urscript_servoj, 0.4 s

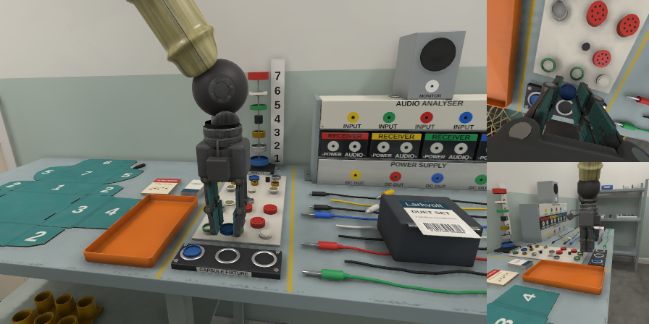R joints 132 4 -44 127 -112 31 107, 454 -550 55, -1 0 -100, -46 -89 1, 28. Torso joints 615. Base. Camera 5 -450 316, 91 -27 -31, -29 -96 -3
servoj([2.3085, 0.0780, -0.7725, 2.2199, -1.9618, 0.5355, 1.8693])
rq_move(190)
set_torso([0.615])
set_base([0.000, 0.000, 0.0000])

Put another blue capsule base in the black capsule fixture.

servoj([2.3385, 0.1051, -0.7663, 2.2685, -1.9331, 0.4893, 1.8065])
rq_move(195)
set_torso([0.614])
set_base([0.000, 0.000, 0.0001])
